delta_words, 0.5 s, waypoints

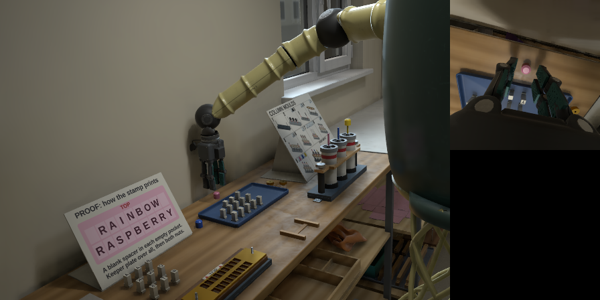R -79 497 1358, 0 100 0, 65 0 76, 39. Camera 558, -2 27 96, 100 8 0

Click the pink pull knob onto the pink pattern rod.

R right 5 down 38 away 2 close 8
